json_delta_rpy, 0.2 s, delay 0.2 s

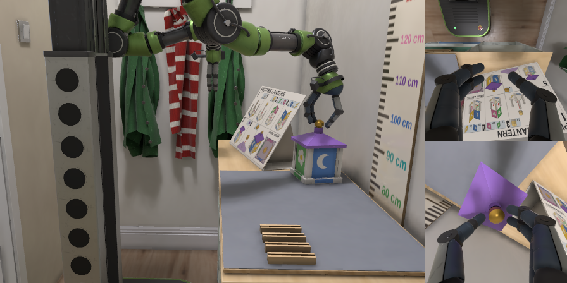R 608 19 202, -11 10 -99, -71 69 15, 36, tips 0 -27 146, 12 26 146, -12 26 146. L 272 305 280, 1 0 -100, 9 100 0, 41, tips 0 30 145, 12 -28 147, -12 -28 146. Base. Camera 277 -1116 395, 0 97 -23, 100 1 1

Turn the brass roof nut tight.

{"right": {"position": {"x": 0.7, "y": 0.9, "z": 0.6}, "rotation": {"roll": -0.2, "pitch": 0.0, "yaw": 15.0}}}
